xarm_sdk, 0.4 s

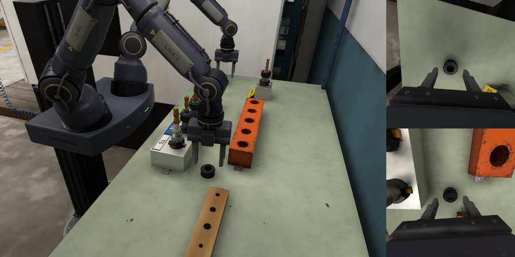R 509 -206 903, 1 -1 -100, 99 13 1, 61. L 405 478 902, 0 0 -100, 99 14 0, 61. Base. Camera 648 -771 1369, -26 81 -53, 95 32 1
right.set_servo_cartesian([509.1, -206.4, 903.5, 179.6, 0.7, 97.6])
right.set_gripper_position(469)
left.set_servo_cartesian([405.5, 477.6, 901.6, -179.7, -0.1, 98.0])
left.set_gripper_position(472)
base.move(0.0, 0.0, 0.0)

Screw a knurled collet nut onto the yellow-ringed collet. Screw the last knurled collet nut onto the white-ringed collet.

right.set_servo_cartesian([509.0, -205.3, 875.9, 179.6, 0.7, 97.6])
left.set_servo_cartesian([404.7, 477.3, 876.2, -179.7, 0.0, 98.0])
